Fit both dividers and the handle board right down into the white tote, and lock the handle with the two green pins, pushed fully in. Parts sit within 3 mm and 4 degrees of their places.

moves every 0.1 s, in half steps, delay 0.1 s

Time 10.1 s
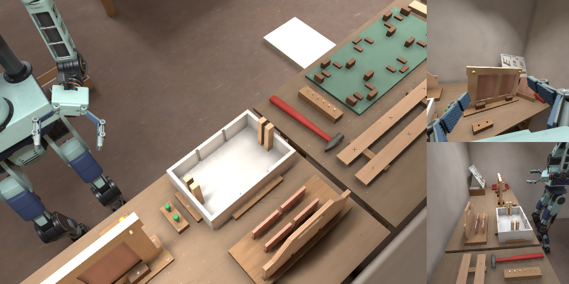C558 R386697374515507401410459483138e371605443

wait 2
B500502500
B500504499
B499506498
B499507498
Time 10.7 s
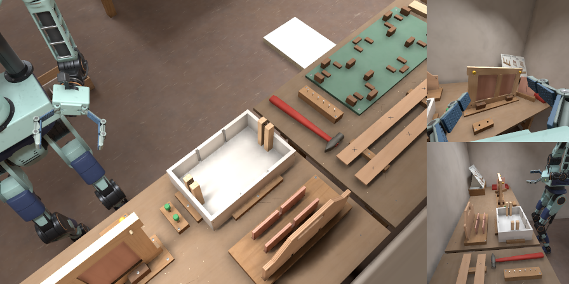C558 R387697375515507401410459484138e372605444

B499509498
B500510497
B499512497
B499514497
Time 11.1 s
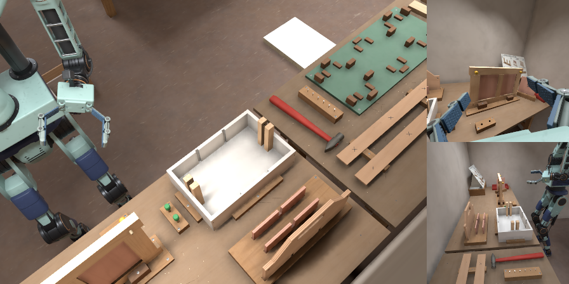C558 R390697377514507401410459484138e375605446

B499516496
B499518495
B498519495
B498521495
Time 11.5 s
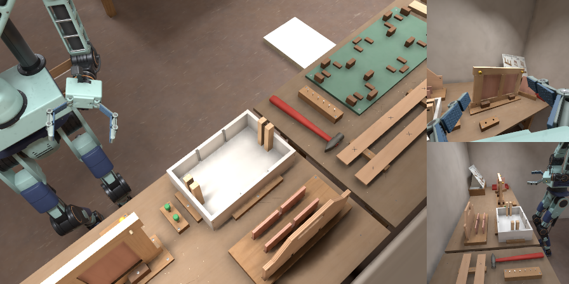C558 R395697381513507401410459485138e381605449

B499522495
B499524494
B498525493
B498526493
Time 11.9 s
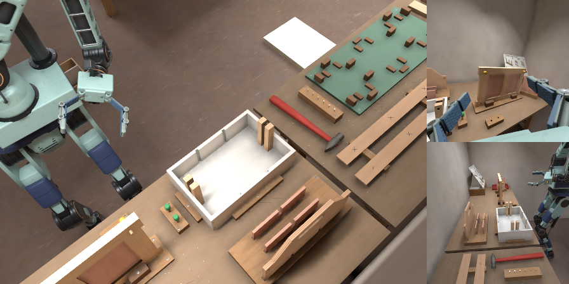C558 R402697386511507401410459487138e388605454

B498528493
B498530493
B498530492
B497532492
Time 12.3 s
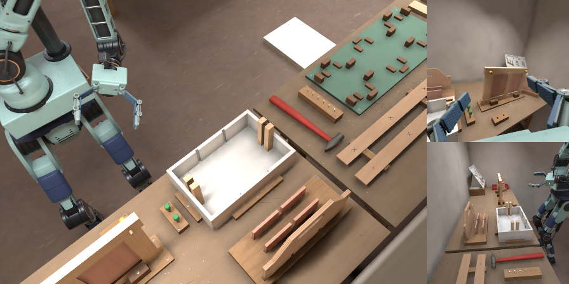C558 R410697392509507401410459489138e398605461

B497532492
B498534491
B498534491
B497536491
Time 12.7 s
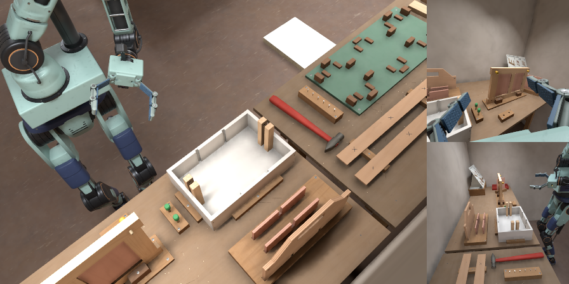C558 R421697399507507400409459491138e410605468

B497537491
B498538491
B498538490
B497539490
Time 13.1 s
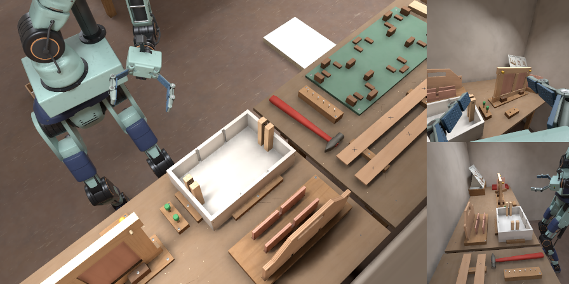C558 R433697406504507400409459494138e424605475

B497539490
B497540490
B497539490
B497540490
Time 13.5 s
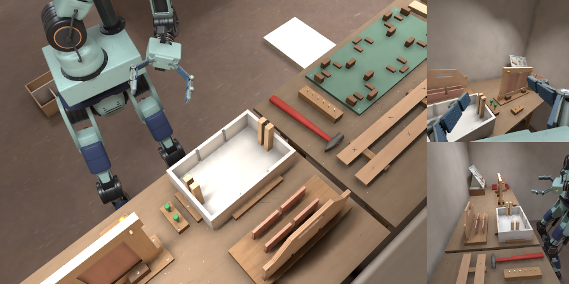C558 R445697413501507400409459497138e439605483

B497540490
B497542489
B498542489
B498541490
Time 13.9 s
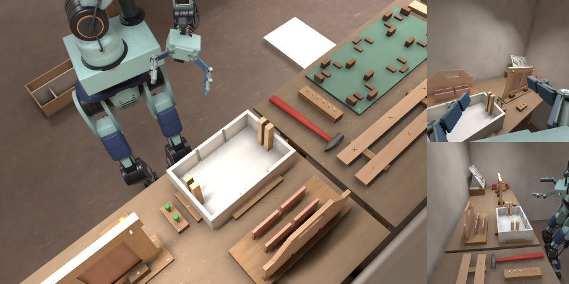C558 R457697420498507400409459499138e455605490

B497541490
B497541490
B497540490
B497540489
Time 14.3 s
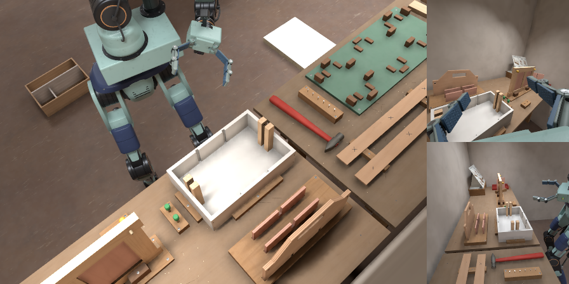C558 R473697428494507400409459502138e471605497

B497539489
B497540490
B497539491
B498539490
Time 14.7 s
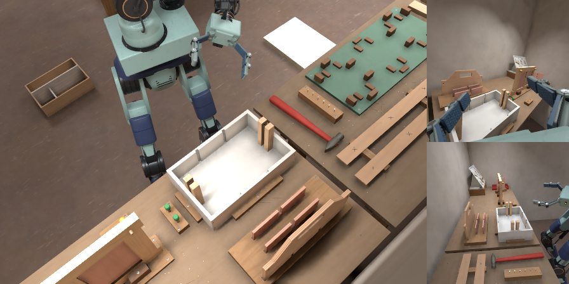C558 R486697434491507401409459505138e486605503

B498538490
B497537491
B497536491
B498535491
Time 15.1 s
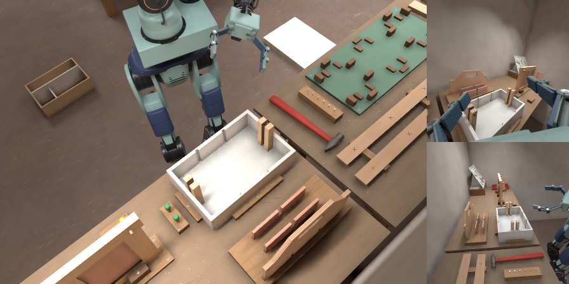C558 R500697439488507401409459508138e502605509

B498534491
B497533492
B497532492
B498531492
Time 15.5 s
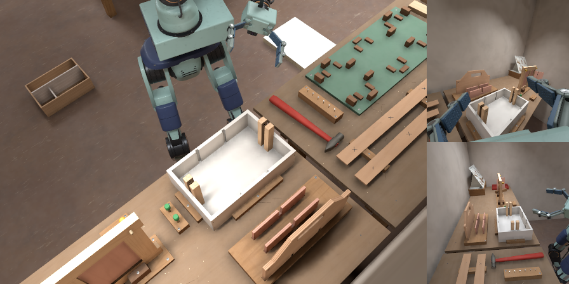C558 R511697444486507401409459510138e516605513

B498530492
B498529493
B498527493
B498526493
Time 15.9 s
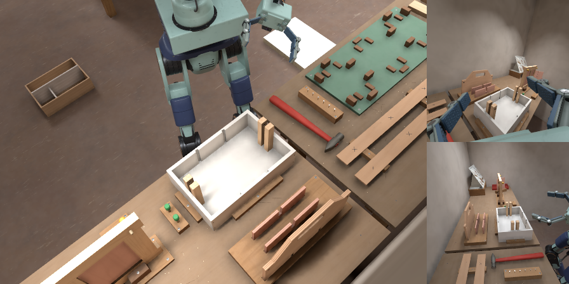C558 R522697448484507402410459512138e528605517

B498524494
B499523494
B499521495
B498520495
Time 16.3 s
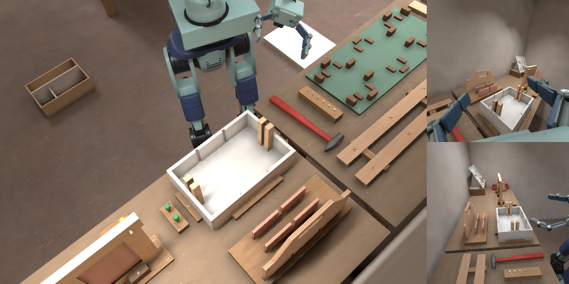C558 R530697450482507402410459514138e538605520

B498518495
B499517496
B499515496
B499513497
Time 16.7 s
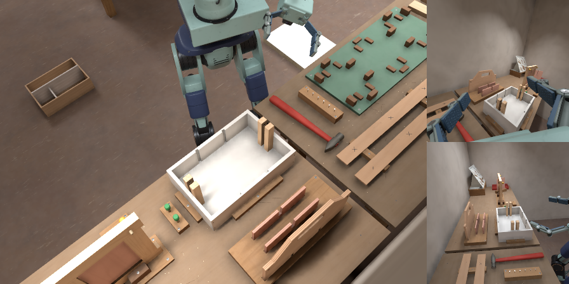C558 R537697452480507402410459515138e546605522

B499512497
B499510498
B499508498
B500506498
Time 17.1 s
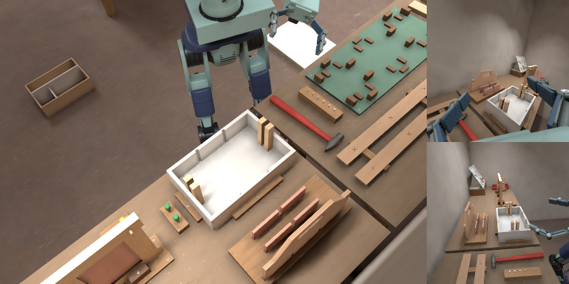C558 R540697454480507402410459516138e551605523

B500505499
hold
hold
hold
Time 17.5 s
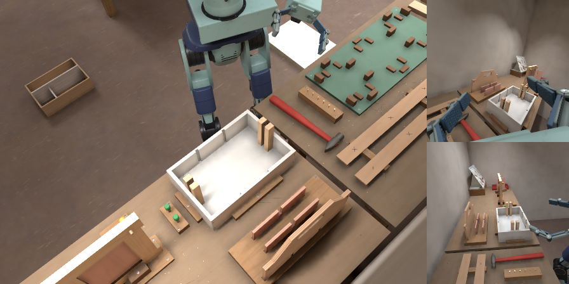C558 R542697454479507402410459516138e553605524

hold
hold
R501504498504504495460
R503508493506508490460
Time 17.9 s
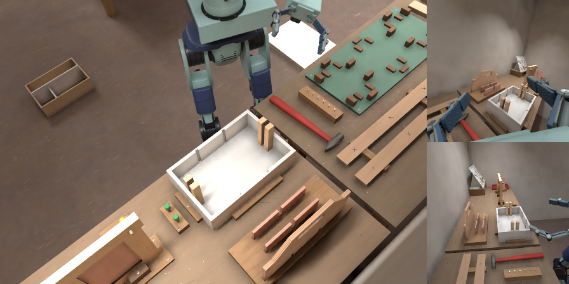C558 R542697454479507402410459516138e553605524

R504514484512514481460
R510522476519520473460
R519534458525526465460
R529544438526530461460
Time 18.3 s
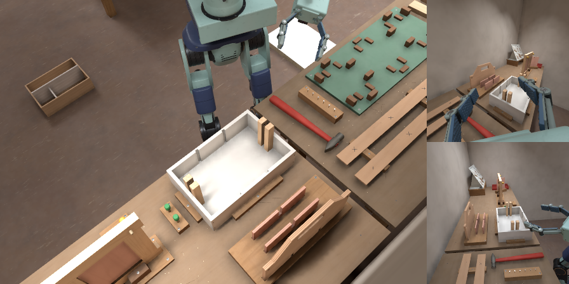C558 R544701450469522407407472524098e549601518

R537548420522530466460
R537550403520528471460
R530548393516524476474
R519544389513520477500
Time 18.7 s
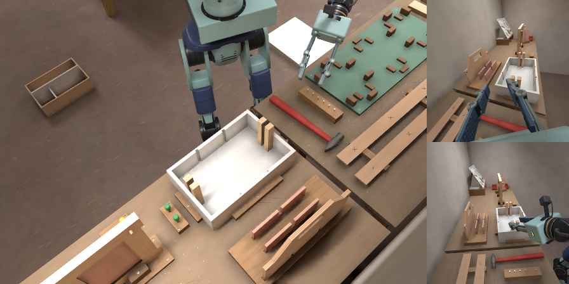C558 R551712431457545421410488542040e548600503

R507542386512518481500
R497542384511518483500
R487540389510516487500
R478538390509514489500
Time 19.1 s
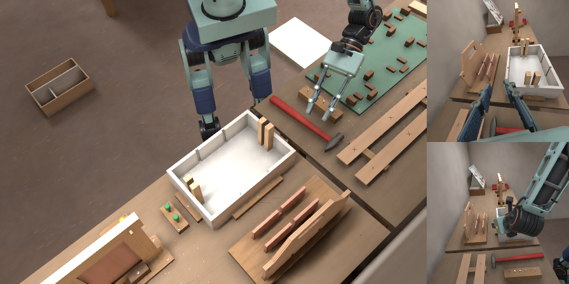C558 R553721407452557433417496556035e550606486

R468538388507514488500
R460536391507514488500
R450534394506512490500
R445534396506512490500
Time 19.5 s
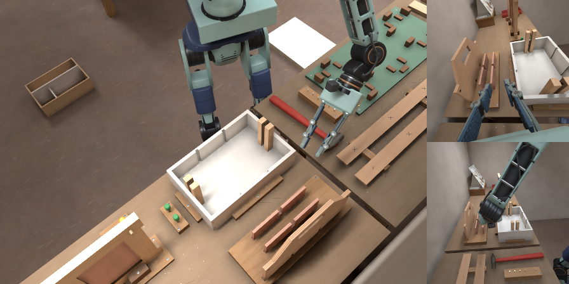C558 R545729383450565443424499565035e548614469

R438534402506512491500
R432534406505510493500
R424532409505510493500
R425530418505510493500
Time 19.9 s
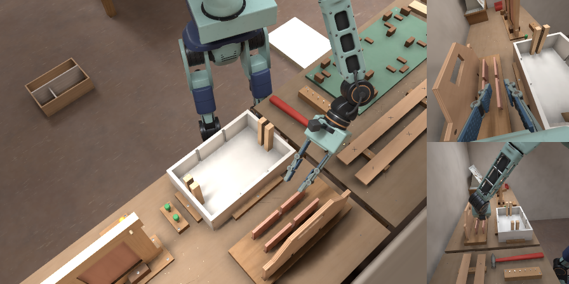C558 R532736361448570451431499572035e541623452

R434524434502508494500
R446520448501506496500
R464514466501504496500
R478510480
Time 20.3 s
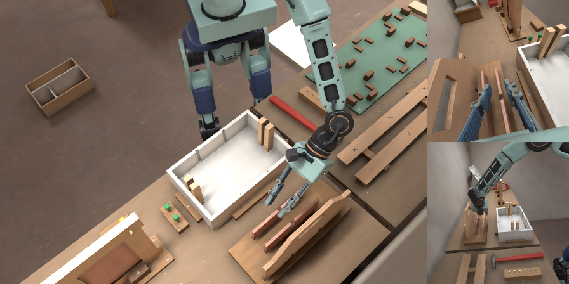C558 R518741347448573456436500577035e532631440

R490504492500500500500
hold
hold
hold
hold
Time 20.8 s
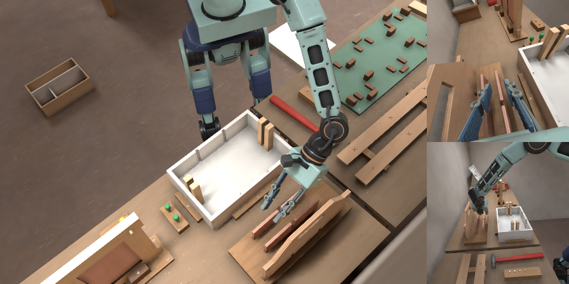C558 R516741345448573457436500577035e529633438

R500508500
R500518500
R502534501
R501546503
R501552503502500501500
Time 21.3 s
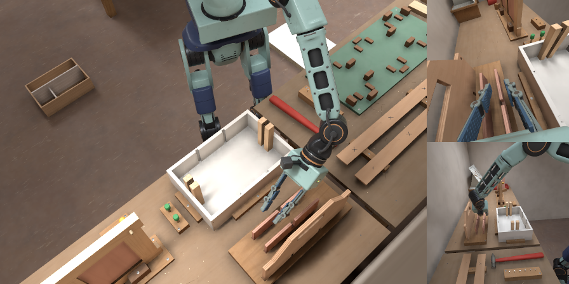C558 R516745345448573457436500577035e530636437

R499550502
R499538502
R499524502
R502510501
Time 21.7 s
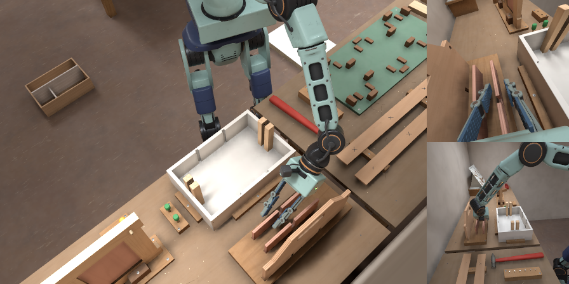C558 R516756346447573458436499577035e532643435

hold
hold
R500500500500500500465
hold
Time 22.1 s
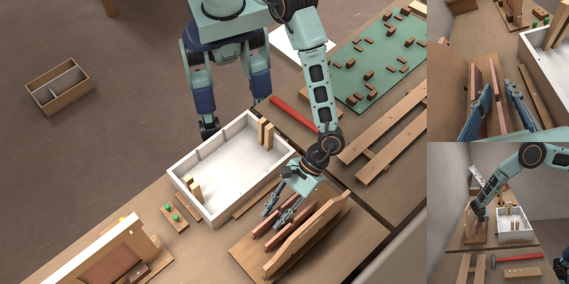C558 R517757346447574457436499577035e532644435

hold
hold
hold
hold
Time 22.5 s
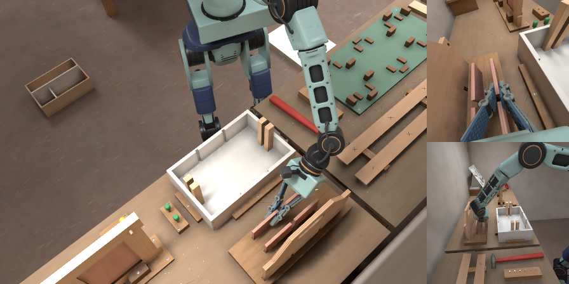C558 R517757346447573457436499577009e532645435

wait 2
R499488502
R499476502
R497452501
R495436502503496499500
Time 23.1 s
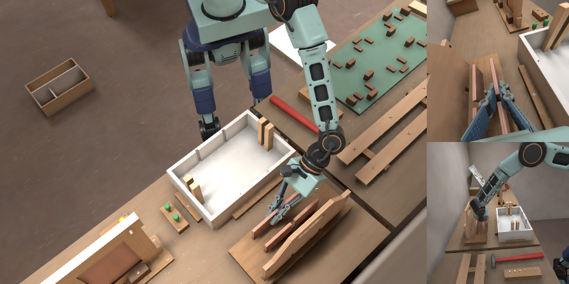C558 R517755346447573457436499577008e532643436

R484424508505484498500
R474424517507468494500
R464434526509458493500
R459446531511452494500
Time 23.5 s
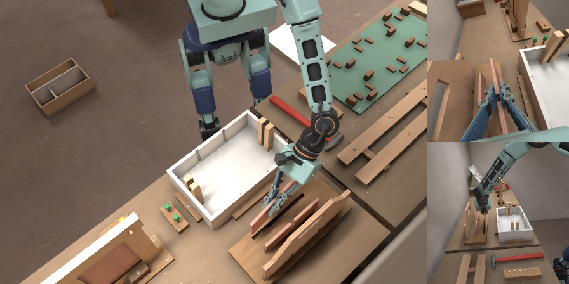C558 R513740347455576453427499568008e526625440

R458456530513452494500
R457456532513452494500
R457458532511450494500
R459464533509450493500
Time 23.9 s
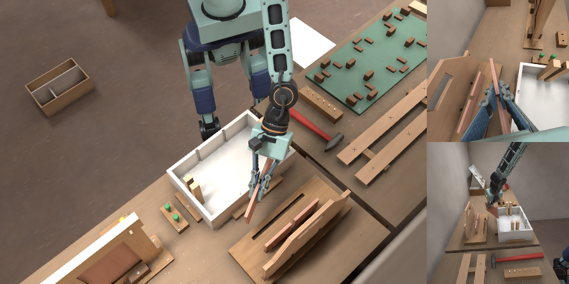C558 R505730354474581447409498542008e512606449

R457474532505448493500
R456484534500448494500
R460498536493448495500e458484518
R462508536491450496500e493496506
